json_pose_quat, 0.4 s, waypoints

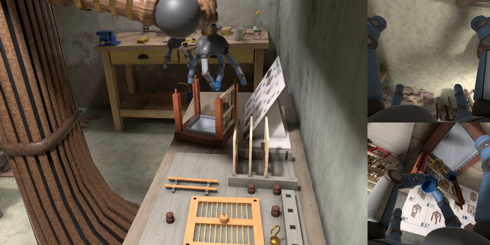R 597 56 269, 10 -6 -99, 48 87 -1, 28, tips 0 -24 178, 115 0 177, 0 24 178, -116 0 177. L 366 939 105, 0 0 -100, 67 -74 0, 195, tips 0 110 179, 110 0 179, 0 -110 179, -110 0 179. Camera 584 -1123 673, -9 89 -44, 100 7 -7
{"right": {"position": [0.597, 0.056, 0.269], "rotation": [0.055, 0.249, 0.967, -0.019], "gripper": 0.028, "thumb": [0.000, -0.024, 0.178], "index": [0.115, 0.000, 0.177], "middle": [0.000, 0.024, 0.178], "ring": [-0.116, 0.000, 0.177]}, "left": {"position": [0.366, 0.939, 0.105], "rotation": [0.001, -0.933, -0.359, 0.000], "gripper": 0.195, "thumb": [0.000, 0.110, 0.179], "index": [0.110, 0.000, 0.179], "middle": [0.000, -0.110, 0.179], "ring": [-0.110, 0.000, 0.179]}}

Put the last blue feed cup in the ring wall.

{"right": {"position": [0.604, 0.080, 0.189], "rotation": [0.059, 0.254, 0.965, -0.015], "gripper": 0.014, "thumb": [0.000, -0.017, 0.175], "index": [0.116, 0.000, 0.176], "middle": [0.000, 0.013, 0.173]}}
